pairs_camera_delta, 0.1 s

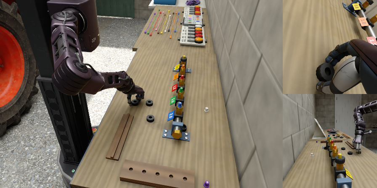R -32 35 1021, 0 80 60, 68 -44 59, 41, tips 13 13 104, 20 66 105, 5 66 105, -8 34 56, -18 33 50. Base. Camera 1495, 0 -80 -60

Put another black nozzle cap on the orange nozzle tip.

position x=+0 y=+0 z=+0 grip=-1 thumb thumb_x=+0 thumb_y=+2 thumb_z=+0 index index_x=+0 index_y=-2 index_z=+0 middle middle_x=+0 middle_y=-3 middle_z=+0 ring ring_x=+0 ring_y=+0 ring_z=+1 little little_x=+0 little_y=+0 little_z=+0 | base forward=+0 left=+0 turn_left=+0.0
